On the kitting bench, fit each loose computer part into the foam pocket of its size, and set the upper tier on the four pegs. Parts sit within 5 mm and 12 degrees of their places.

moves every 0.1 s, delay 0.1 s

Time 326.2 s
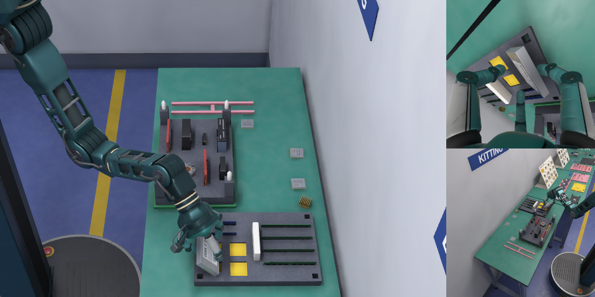C545 R496817479521598500451511586060t500461652i534519653m467519652e419778528

R515497500500500516500
R514498500500500516500t500502500i497498500m502499500
R509498501500499510500t500508500i493496500m507496500
R503498501t500512500i489494500m510494500
R499498500t500512500i489494500m510494500
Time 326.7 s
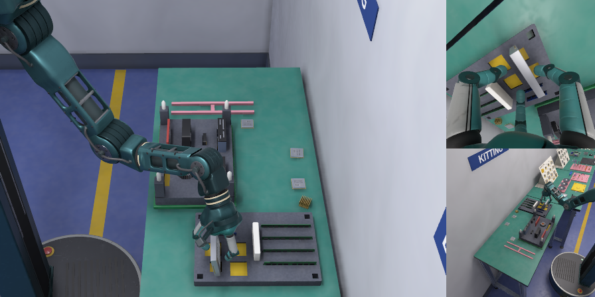C545 R501817480500600500449500586047t500468652i527516653m473516652e433770524

R500498500t500512500i489494500m510494500
Rt500501500i497499499m502499500
R501500500t500505498i493496497m506496498
Rt500504500i499500500m503498500
Rt500510501i501501501m508496501
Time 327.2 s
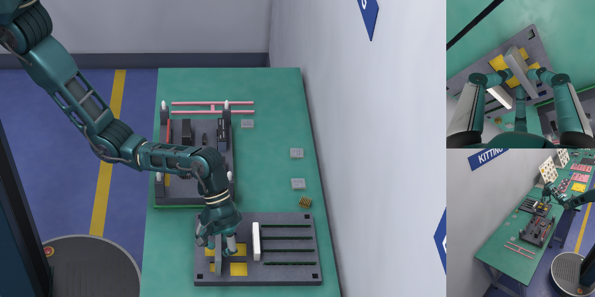C545 R501816480501600500449500586025t500479651i517510651m482510651e433770524

Rt500499500i500500501m500500501
Rt500500498i494497497m503498497
Rt500497498i495497497m501500497
Rt500505499i491495498m506497498
R500497500i492495498
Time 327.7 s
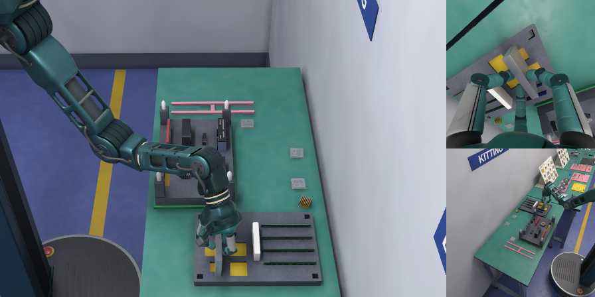C545 R501816480501600500449500586021t500481651i517510651m485509651e433770524

R500492501t500506499i491495497m507496498
R502476507500500499500t500506498i489494495m507496497
R504461516500500498500m507496497
R501457527500500497500t500505498i487493494m507496496
R495462537501500497500t500506497i486492493m508495495
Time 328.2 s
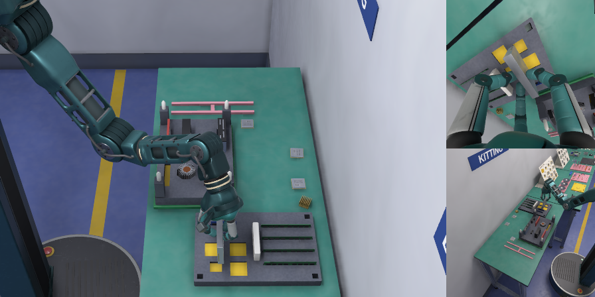C545 R502802486504600500449502586016t500485651i517510653m488507651e434770526

R489471544501500497500t500506497i485491492m509495495
R485479548501500498500
R481486549501500498500
R479491549501500497500
R475496549502500497500
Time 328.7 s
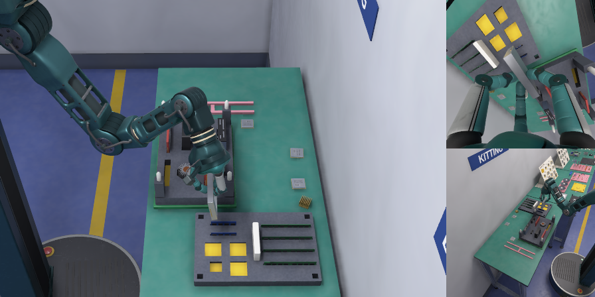C545 R493791511510599501449505586014t500486650i517510653m489506650e428776537

R471499548502500497500
R468500546501499497500
R466501543501499498500
R463501540501500498500
R460501538501500497500
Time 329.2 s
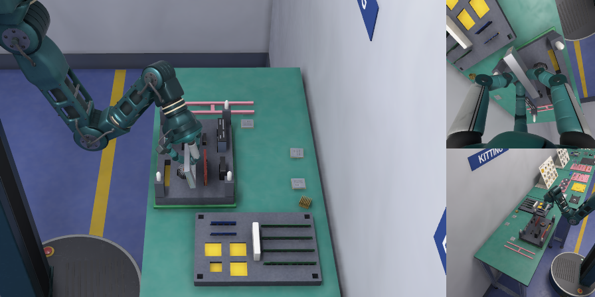C545 R476791535517599502449507586014t500487650i517510653m489506650e412783548

R458505536502500497500
R460512531502500497500
R471526520501500498500
R483538508
R492537502
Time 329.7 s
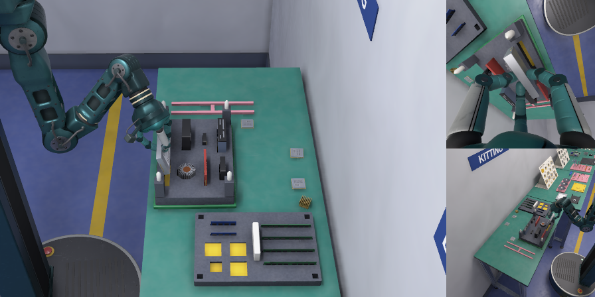C545 R460799548522598503450508586014t500487650i517510653m489506650e393787549

R498527501
R500514500
R500504500
hold
hold
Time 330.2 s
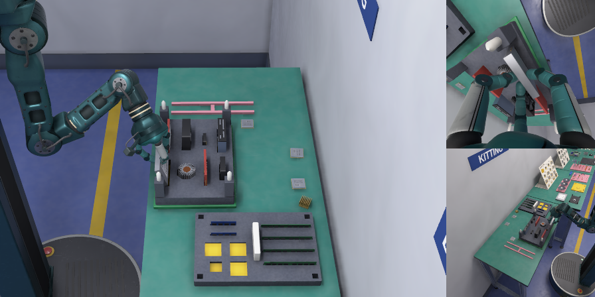C545 R459809548521598504450508586014t500487650i517510653m489506650e382787546

hold
R502500501500500501500
R505499503500500502500
R506499504500500503500
R505499503500500503500
R504499503500500503500
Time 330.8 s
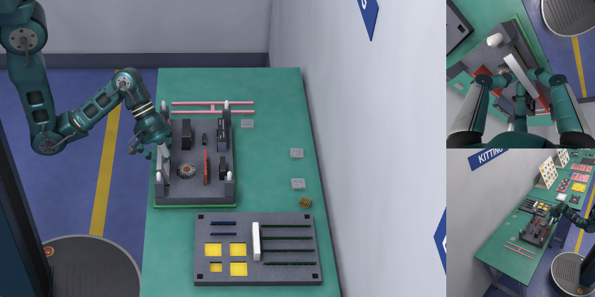C545 R460809549518598504449506586014t500487650i517510653m489506650e387787547

R502501502
R501503500
R500503499
R499502499499500500500
R499502501497500500500
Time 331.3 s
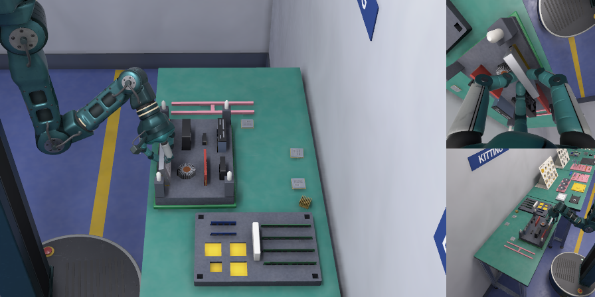C545 R461810550516599504449505586014t500487650i517510653m489506650e388787547

R498502502496500500500
R497501502
R497501501
R499501500500500503500
R502501499500500505500
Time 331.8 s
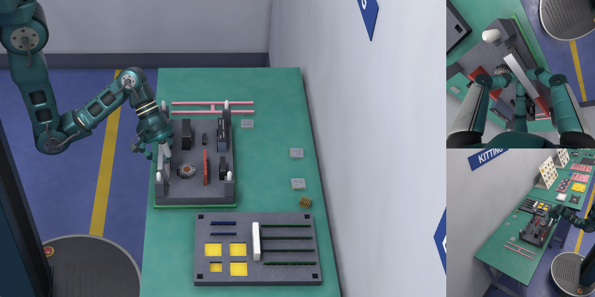C545 R460811550515599500449508586014t500487650i517510653m489506650e388787548

R505501500500500507500
R506501500500500509500
R506501500500500509500
R505502500500500508500
R505503500500500507500
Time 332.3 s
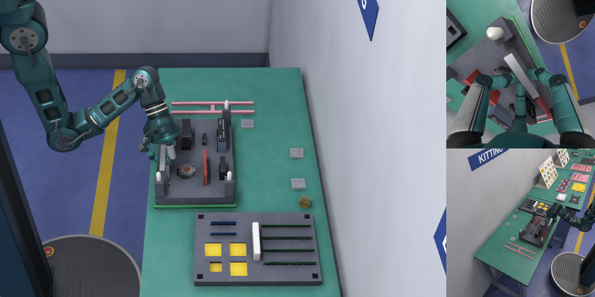C545 R462812550501600500449501586014t500487650i518510653m489506650e398786550

R504504500500500506500
R502504501
R501505501
R501505500
R500505500
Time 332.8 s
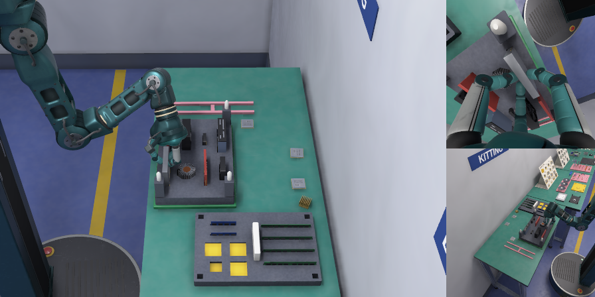C545 R464815550494600500449497586014t500487650i518510653m489506650e401786551

R500505500
R500504500
R500502500
hold
hold
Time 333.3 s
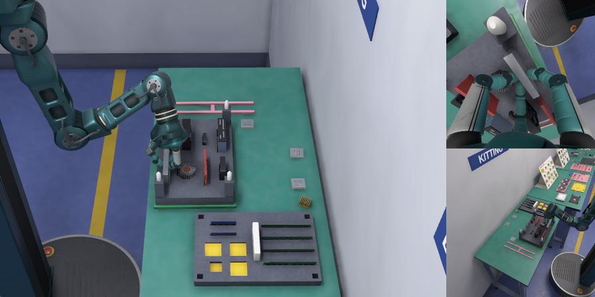C545 R464817550494600500449497586014t500487650i518510653m489506650e400786551

hold
Rt500500499i490494495m502499499
Rt500492502i499499498m494504501
Rt500487502i505503499m488507502
Rt500487503i506503500m487507503
R500500500t500491501i506504500m490506502
Rt500497501i503502500m496502501
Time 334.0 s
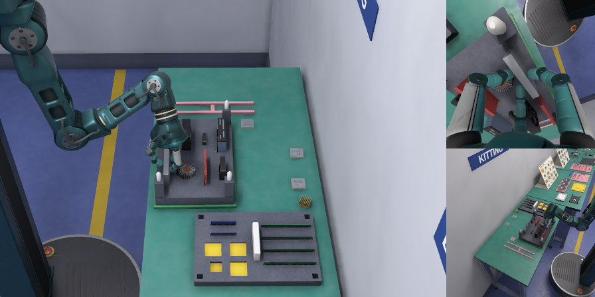C545 R464817550494600500449497586031t500476652i521512652m480512652e400786551

hold
Rt500501500
R500497500
R500495500
R500496500
hold
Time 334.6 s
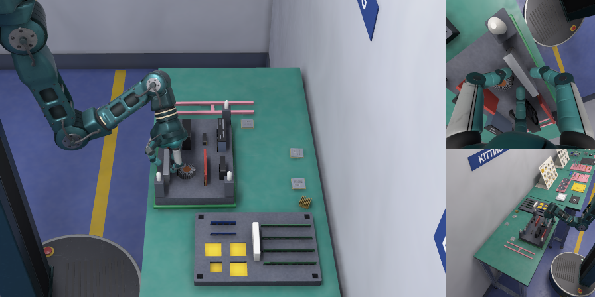C545 R464815550494600500449497586038t500473653i524514652m476514653e400786551

hold
R500499500
R500495500e500495500
R500488500e500488500
R500481500e500482500
R500475500e502479501
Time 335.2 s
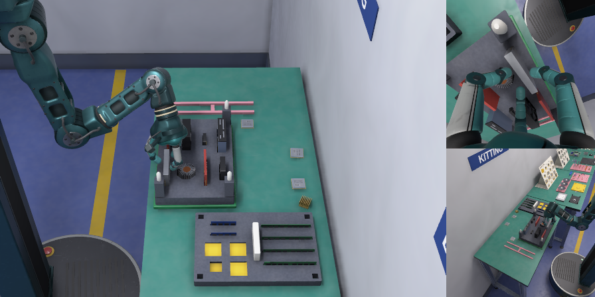C545 R464812550494600500449497586038t500473653i524514652m476514653e401781551

R500474500e502478501
R500477500e501479500
R500480500e500480500
R500481500e500480500
R500481500e499480500
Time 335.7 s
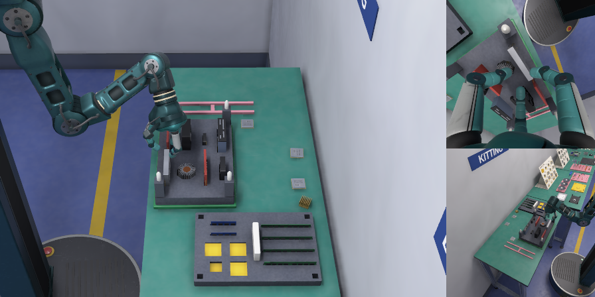C545 R464799550494600500449497586038t500473653i524514652m476514653e401770551

R500485500e497480499
R500492500e497487499
hold
hold
hold
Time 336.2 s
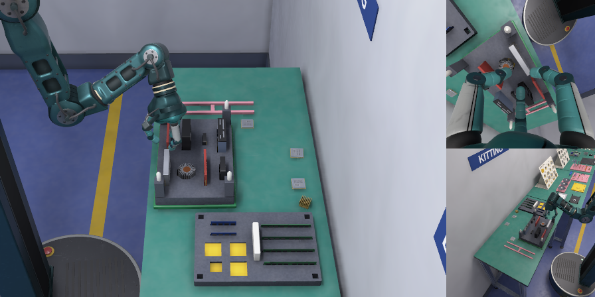C545 R464794550494600500449497586038t500473653i524514652m476514653e400764551

hold
hold
B506500498
B518500493
R502501500 B532500486
B544499481
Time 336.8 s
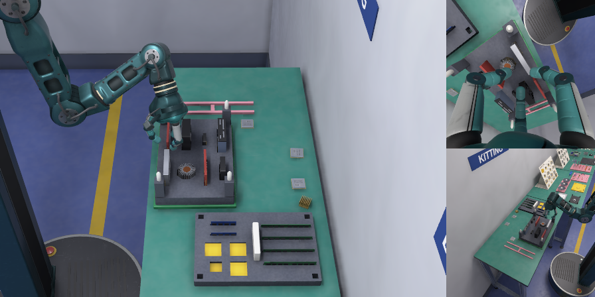C545 R467793550495600500450498586038t500473653i524514652m476514653e408765551

B553499477
B558499476
R501500499 B560499475
B558499475
B551499478
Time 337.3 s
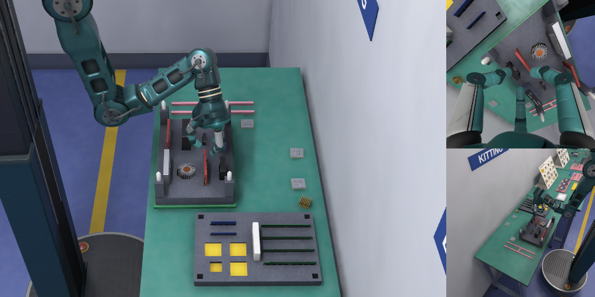C545 R499794544494600500458497591038t500473653i524514652m476514653e439765551

B541499482
B529499488
B514500495
hold
R495498501
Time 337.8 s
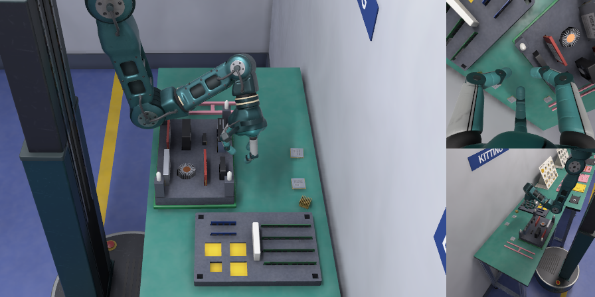C545 R515794540494600501462497593038t500473653i524514652m476514653e452764550

hold
hold
hold
hold
hold
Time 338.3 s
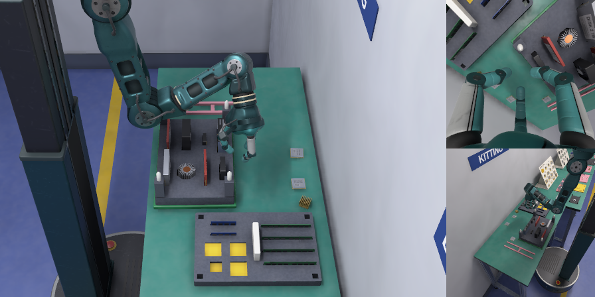C545 R514794540494600500462497592038t500473653i524514652m476514653e452765550

hold
hold
R503500518500493500500t500499500i501500500m499500500
R507500536501486499500t500493500i506503500m494503500
R507500545501483499500
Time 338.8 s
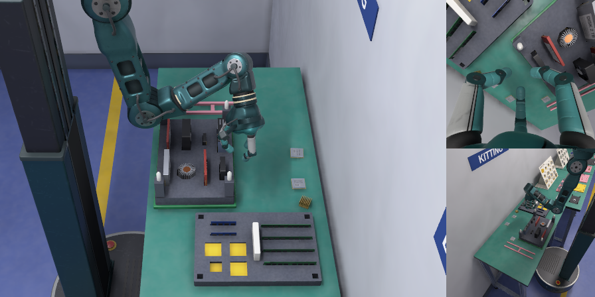C545 R515794545495600500455497589039t500472653i524514652m476514653e452764551

R506500546501483499500
R506500546501482499500
R507500545501482499500
R507502544501483499500
R507503545502483499500
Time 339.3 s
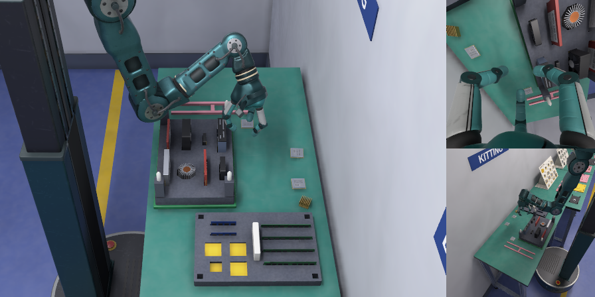C545 R518794570496600499429498570052t500466653i530517652m470517653e455763557

R507505545502482499500
R506508545501482499500
R506511544501483499500
R506515542501483499500
R506520539501483499500
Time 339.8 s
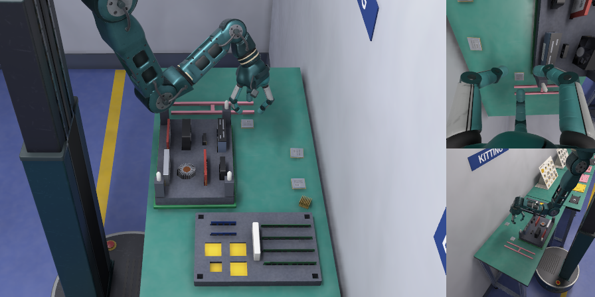C545 R522798594498600499410498543052t500466653i530517652m470517653e458762565

R506525536501482499500
R505531531501482499500
R504536525501483499500
R503539517501483499500
R502540511501484499500
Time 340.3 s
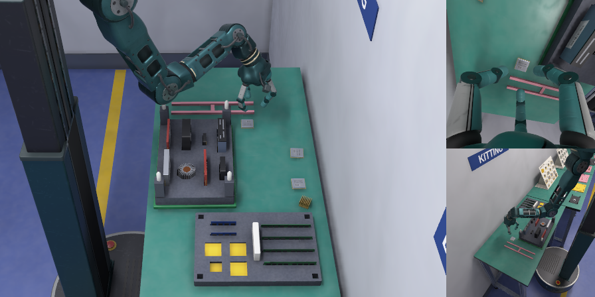C545 R524815611499600499401499512052t500466653i530517652m470517653e460760569

R501534505501489499500
R500526501501494499500
R500514499
hold
hold
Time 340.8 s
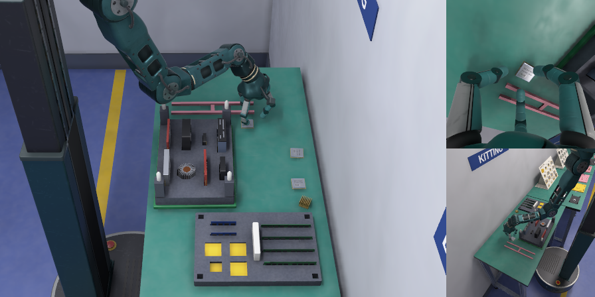C545 R525828614500600500400500497052t500466653i530517652m470517653e460760569

hold
R501504497500501500500
R501509496501502499500
R501512497501502499500
R500512498
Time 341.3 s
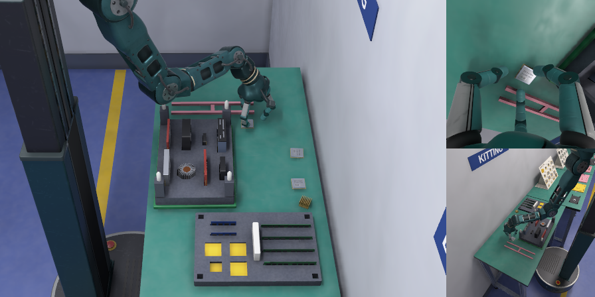C545 R525831613501600500400501499052t500466653i530517652m470517653e459760568

R500509500
R500506500
hold
hold
Rt500503500i498499500m502499500
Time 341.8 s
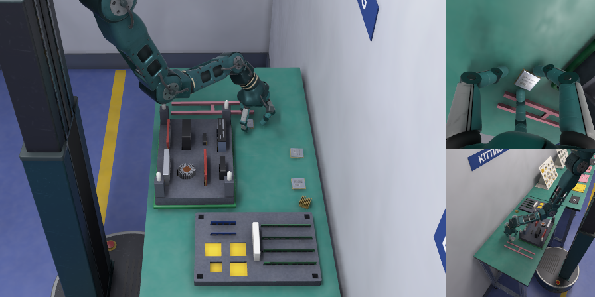C545 R525834612501600501400501499052t500466653i530517652m471517652e460760569

Rt500509500i493496500m507496500
Rt500511500i490494500m510494500
R500501500t500505500i491495500
Ri499500500m501499500
Rt500502499i496498498m505497498
